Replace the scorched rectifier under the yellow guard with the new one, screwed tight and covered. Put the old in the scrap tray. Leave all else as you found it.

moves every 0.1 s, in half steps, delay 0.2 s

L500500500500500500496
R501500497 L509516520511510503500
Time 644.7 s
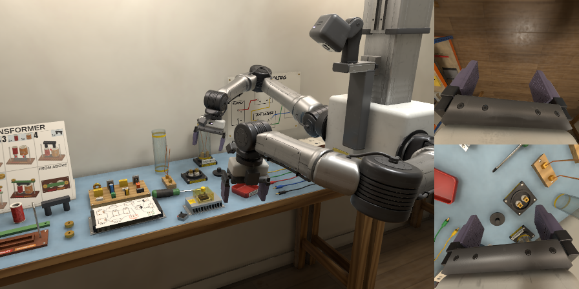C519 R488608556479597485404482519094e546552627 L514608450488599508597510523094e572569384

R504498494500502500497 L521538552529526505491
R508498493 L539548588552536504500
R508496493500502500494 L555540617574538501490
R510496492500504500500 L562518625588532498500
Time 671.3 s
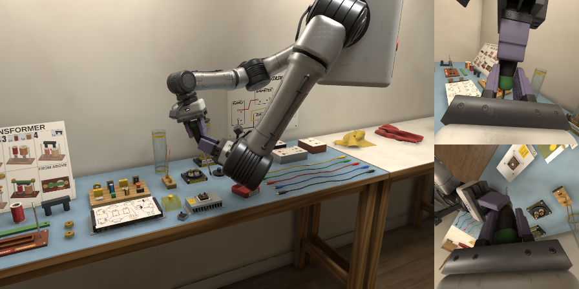C519 R482584519526597496406526522029e535541570 L483589518409464520522499598027e515576433

hold
hold
L500500500500500500520
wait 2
R500500500
hold
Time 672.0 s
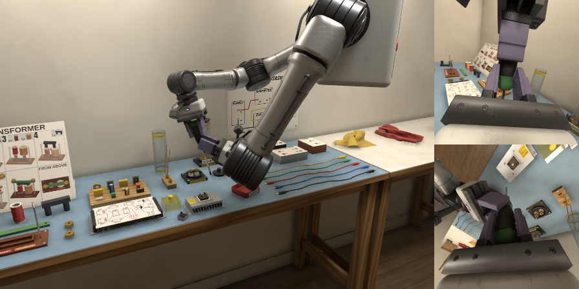C519 R482583519526597496406526522029e535541570 L483589518409463520522499598031e515576433

hold
hold
hold
L523510494
L548522486497500497500
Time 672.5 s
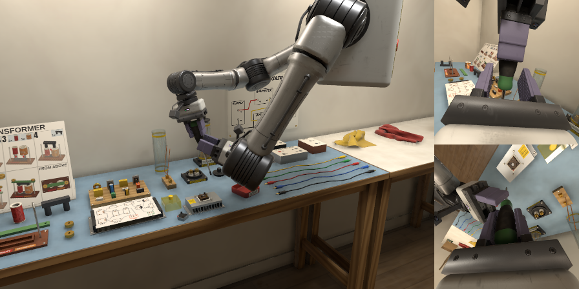C519 R482584519526596496406526522029e535541570 L483589518409463520522499598047e515576433

R504502494501500502500 L555542476491504484500
R503502489500498506500 L544554469484508470500
R503504482501498510500 L524558465479512461500
R505506477502498512500 L508558466477516455500
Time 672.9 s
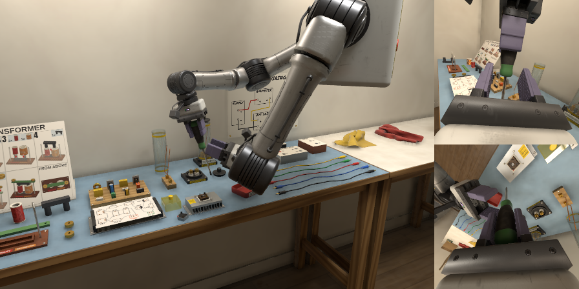C519 R482584518525597497406525521029e535541570 L492595515407472524524502597047e521578428

R506506473501496516500 L500556466477520455500
R505506469502496518500 L500554466477522457500
R505508471501498516500 L502556468478526459500
R506508473501498515500 L504556467480528458500e467456445
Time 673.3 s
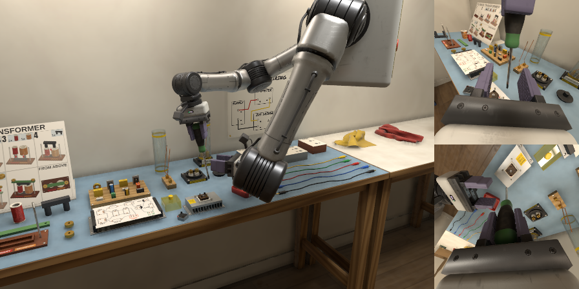C519 R483585513514599498403514519029e536543570 L494608507408508538538509592047e519574414

R505506477502496512500 L504554467482532459500
R505504482501498510500 L505550469486534463500
R502502487501498508500 L505544471487530468500
R501500491502498506500 L506534479492524475500
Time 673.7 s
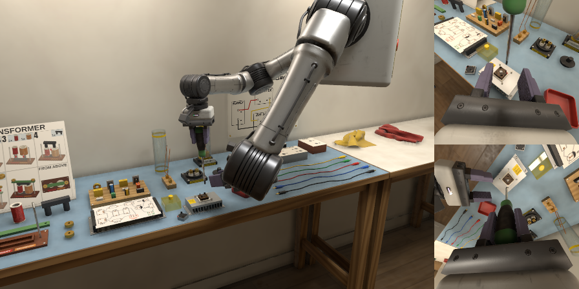C519 R484587507504600500402504517029e537545568 L495620500425540553560506580047e512564403

R501500496 L503518489498514486500
hold
hold
hold
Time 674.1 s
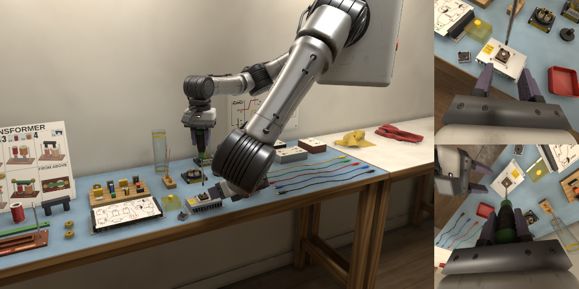C519 R485587505500600500401500517029e537545568 L496626496441553561571500570047e510560399

hold
hold
R498518501500490500500
R498536501498482501500
R500538500
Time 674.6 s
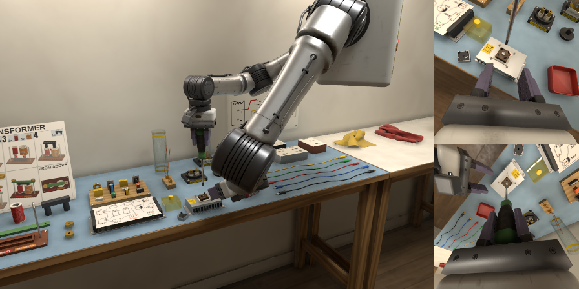C519 R484587506500600500401500516029e537545568 L496626496441553561571500570047e510560399

R500530500501496502500
R500522500
R500516500e500500500
R500510500
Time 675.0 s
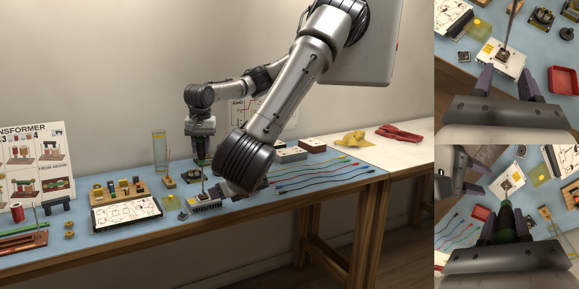C519 R484596506500600500400500508029e539548567 L496626496441553561571500570047e510560399

hold
hold
hold
R499508498500454500500
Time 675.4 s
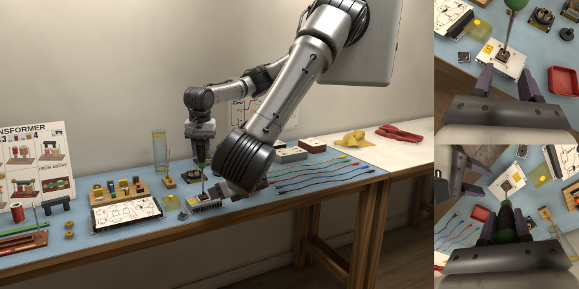C519 R484596506500600500400500508029e538547567 L496626496440553561571500570047e510560399

R499508498500408500500
R501506502498392501500e485474513
R501504502498390501500
R503504501499388503500
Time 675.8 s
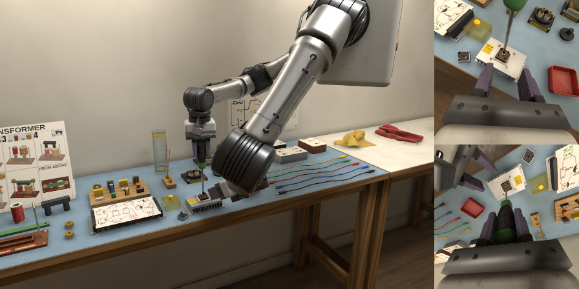C519 R484596505501600501406501466029e536543568 L496626496440553561571500570047e510560399

R502504499501388502500e485472507
R500504500500388500500
R500504500500388500500
R502504499501388502500
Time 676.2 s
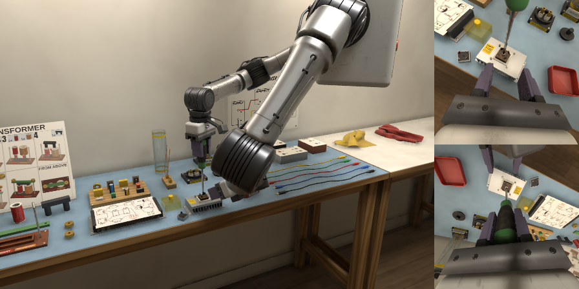C519 R484596505500600500461500408029e533538570 L496626496441553561571500570047e510560399

R502504499501388502500e488474502
R500504500500388500500
R500504500500388500500
R502504499501388502500e492478501
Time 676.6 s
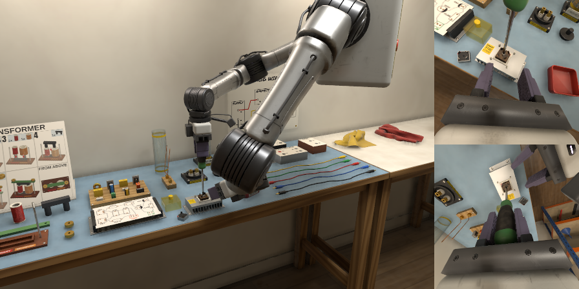C519 R484596505500600500542500409029e531533570 L496626496440553561571500570047e510560399

R502504499501388502500
R503504501501388502500
R503504501501390502500
R500504500500390500500e493482498
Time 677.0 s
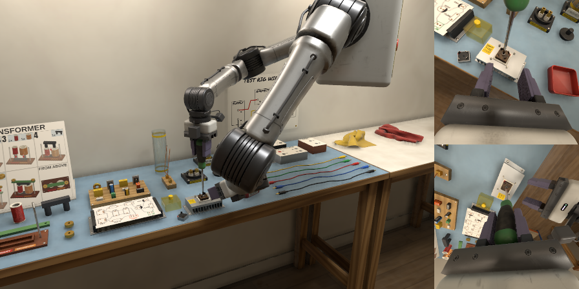C519 R484596505501600500595499470029e529528570 L496626496440553561571500570047e510560399

R499504503500388500500
R503504501501388502500
R502504499501388502500e492480496
R501504502501388502500
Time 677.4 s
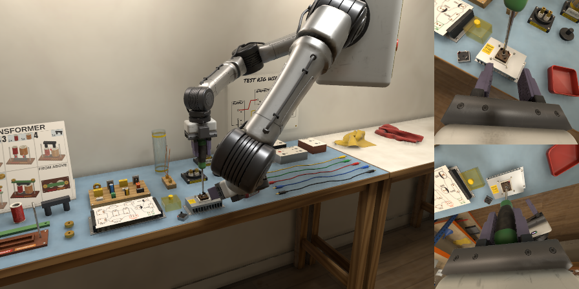C519 R484596506501600500587500550029e528525570 L496626496440553561571500570047e510560399

R498504501500388500500
R500504500501390502500
R500504500501396502500
R502504499501434502500e497490499
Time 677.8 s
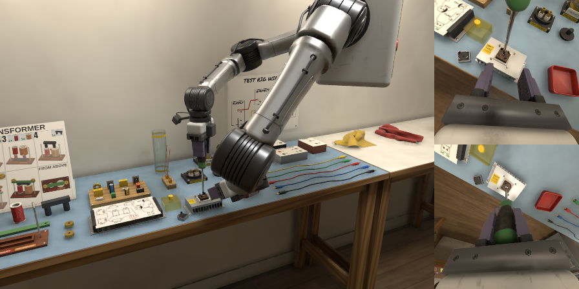C519 R484596506501600500521500598029e527522570 L496626496440553561571500570047e510560399

hold
R498504501500496500500
hold
hold
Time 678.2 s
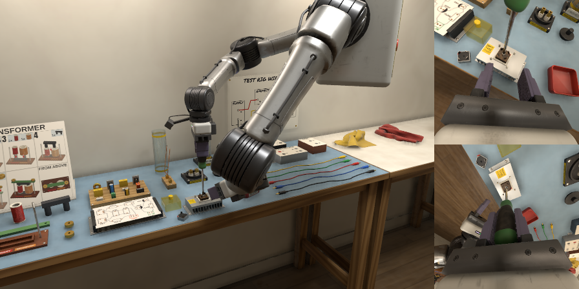C519 R485596506500600500482500598029e526520569 L496626496440553561571500570047e510560399

R500496500
R502488499501508502500
R502488499501546502500
R500494500500584500500
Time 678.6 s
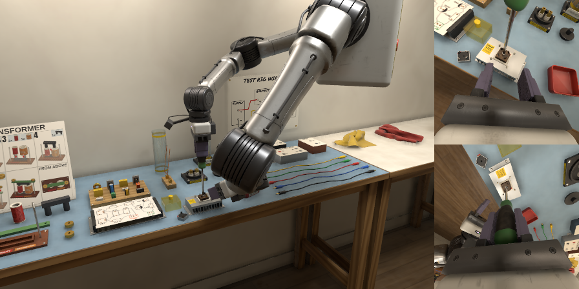C519 R484596506500600500483500598029e526520570 L496626496441553561571500570047e510560399

R502500499500602500500e503508503
R500500500500606500500
R500500500500608500500
R500500500500608500500e505512503
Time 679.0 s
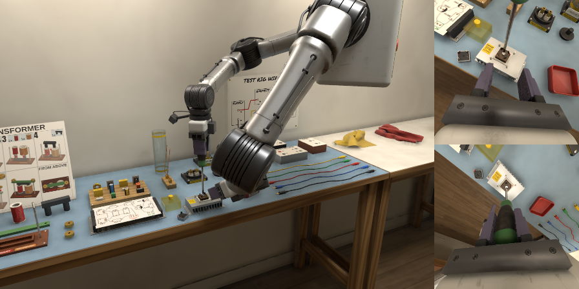C519 R485594506500600500543500590029e527522570 L496626496441553561571500570047e510560399

R500500500500606500500
R499500498500606500500
R499500498500608500500e504512499
R499500498500608500500
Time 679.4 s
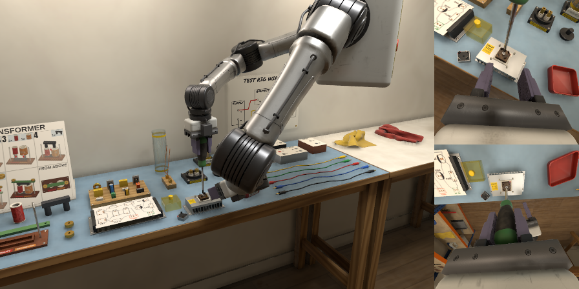C519 R485594506500600500595500532029e528525571 L496626496440553561571500570047e510560399

R497500499500606500500
R502502499500608500500
R500498500500608500500e507516502
R500500500500608500500
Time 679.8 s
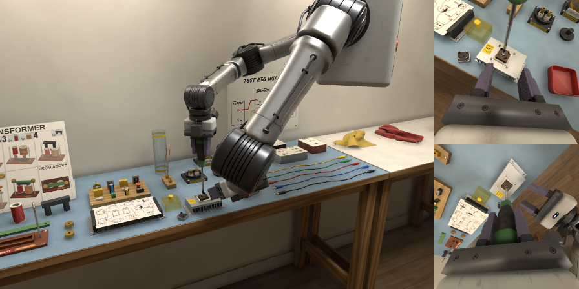C519 R484595505500600500589500454029e529529571 L496626496441553561571500570047e510560399

R498500501500606500500
R500500500500606500500
R499500503500606500500e508518499
R498500501500606500500
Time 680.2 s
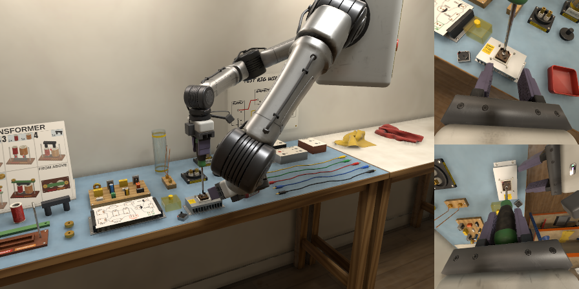C519 R484595505500600500528500404029e531533570 L496626496441553561571500570047e510560399

R500500500501608502500
R501500497501608502500e510522499
R500500500500606500500
R500500500500606500500
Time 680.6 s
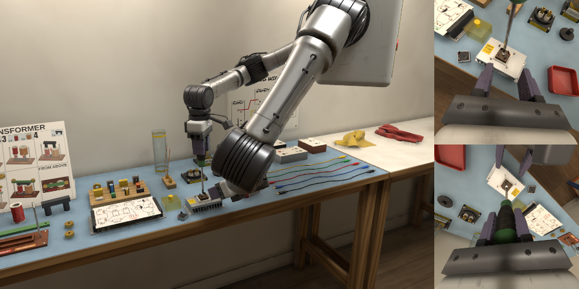C519 R484595505500600500451500413029e533538570 L496626496441553561571500570047e510560399

R500500500500608500500 L500500500
R500500500500600500500e513522496
R499500503500562500500
hold
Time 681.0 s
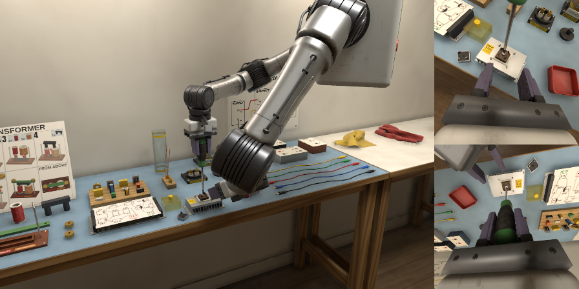C519 R484595505500600500403500475029e536544568 L496626496441553561571500570047e510560399

R500500500
R500500500500500500500
hold
R500500500
R501508497
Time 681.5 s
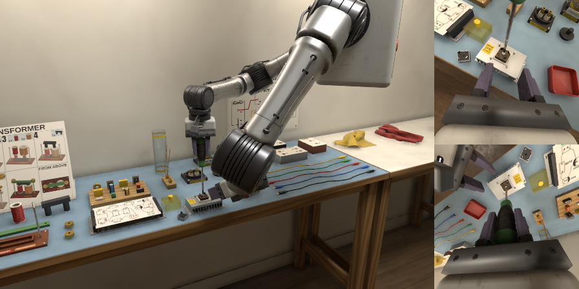C519 R484595506500600500400500493029e536544568 L496626496441553561571500570047e510560399

R501514497500492500500
R501510497500456500500
R500504500500416500500
R501504502498396501500e487472511
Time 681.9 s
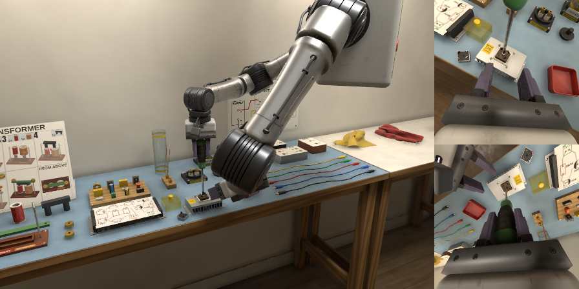C519 R484596505500600500402500479029e536544568 L496626496440553561571500570047e510560399

R501504502498392501500
R502504499501392502500
R502504499501392502500
R500504500500392500500e486472502
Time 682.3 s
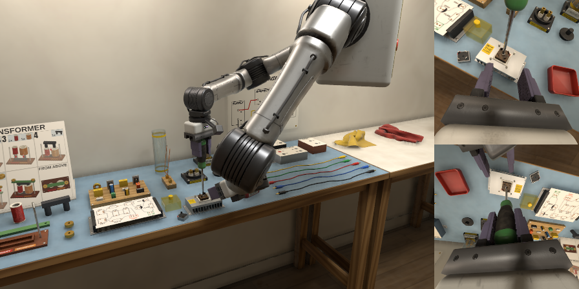C519 R484596505500600500454500411029e534538570 L496626496441553561571500570047e510560399

R500504500500392500500
R502504499501392502500
R502504499501392502500
R500504500500392500500
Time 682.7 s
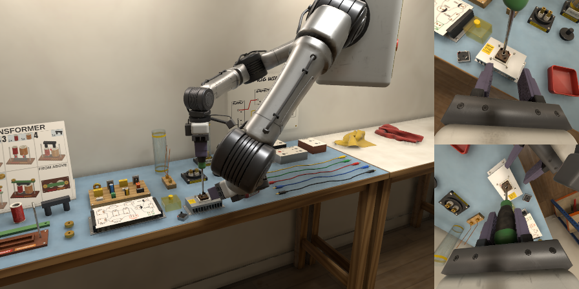C519 R485596505500600500522500402029e531533570 L496626496440553561571500570047e510560399

R500504500500392500500e489476499
R502504499501392502500
R502504499501392502500
R500504500500390500500
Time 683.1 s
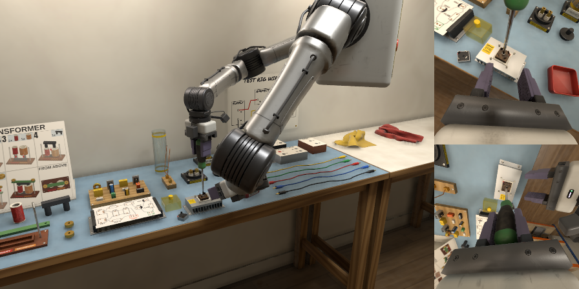C519 R485596505500600500585500448029e529529570 L496626496440553561571500570047e510560399

R500504500500390500500e496482501
R501504502498392501500
R501504502498392501500
R500504500500392500500e495486497
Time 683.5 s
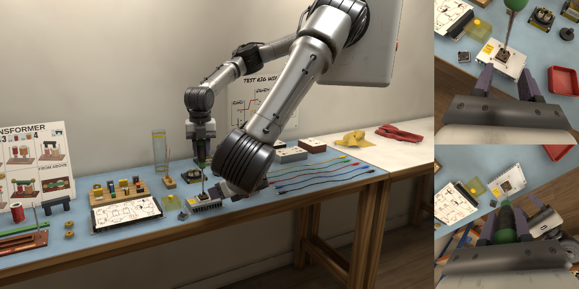C519 R485596506500600500597500526029e528525570 L496626496440553561571500570047e510560399

R502504499501392502500
R502504499501392502500
R500504500500392500500e494484496
R500504500500392500500
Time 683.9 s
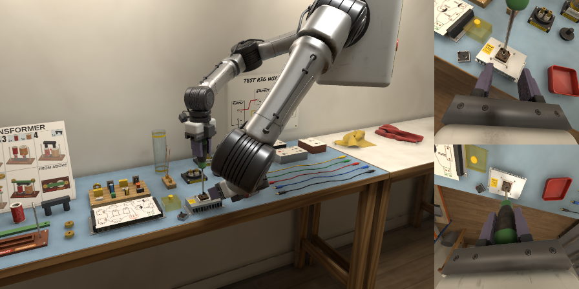C519 R485596506500600500549500587029e527522570 L496626496441553561571500570047e510560399

R500504500500398500500
R500504500500436500500
R500504500500476500500
hold
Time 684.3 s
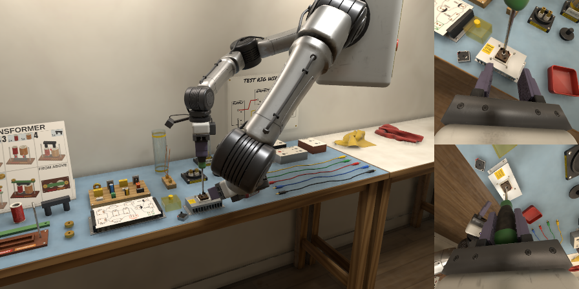C519 R484596506500600500484500599029e526520569 L496626496441553561571500570047e510560399

hold
R500496500
R498488501500506500500
R499488503500544500500
R500494500500586500500e501498504
